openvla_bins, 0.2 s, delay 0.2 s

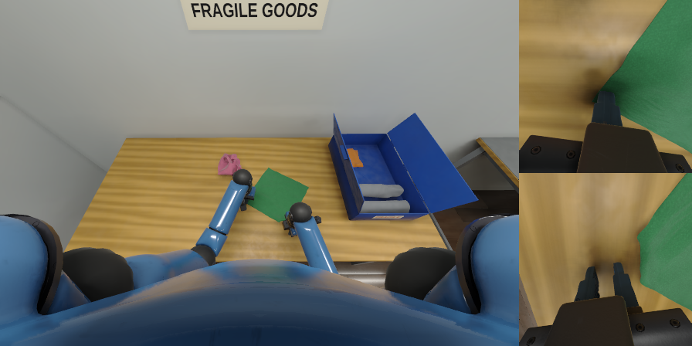R 142 257 791, 0 53 85, -22 -83 52, 23. L -68 139 877, 0 53 85, 99 15 -9, 0. Base. Head 0 58. Camera 830, 0 -53 -85

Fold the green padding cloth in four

128 125 126 129 129 130 64 128 126 125 127 129 129 0 128 128 128 128 128
